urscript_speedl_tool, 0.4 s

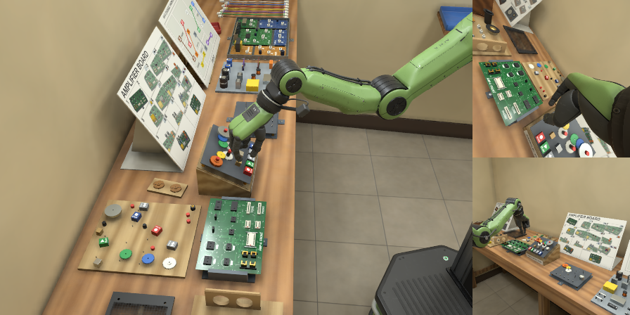R 9 724 874, -4 100 8, -92 0 -40, 10, tips 15 29 125, 15 65 126, 7 43 74, -10 40 66. Base. Camera 894, -1 64 77, 100 2 0

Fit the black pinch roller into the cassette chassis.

speedl(in_tool([-0.001, 0.001, 0.001, 0.00, 0.00, 0.00]), a=5)
rq_move(229)
set_thumb([0.000, 0.000, 0.000])
set_index([0.000, 0.000, 0.000])
set_middle([0.000, 0.000, 0.000])
set_ring([0.000, 0.000, 0.000])
set_base([0.251, 0.000, 0.009])
